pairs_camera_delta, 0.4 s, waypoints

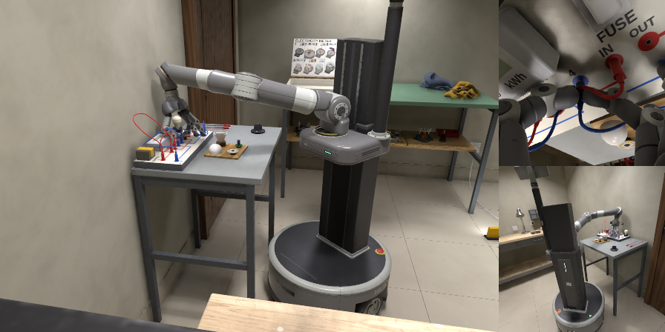R -301 -127 1678, 17 96 23, 78 -27 56, 3, tips 0 -15 159, 30 94 176, 0 11 161, -30 95 176. Base. Camera 1396, -1 -92 -39

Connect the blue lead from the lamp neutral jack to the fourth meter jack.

position x=-1 y=+1 z=+1 rotation rx=-0.5 ry=+0.0 rz=+0.0 grip=-3 thumb thumb_x=+0 thumb_y=+0 thumb_z=-2 index index_x=+0 index_y=+17 index_z=-9 middle middle_x=+0 middle_y=-1 middle_z=-4 ring ring_x=+0 ring_y=+20 ring_z=-12 | base forward=+0 left=+0 turn_left=+0.0
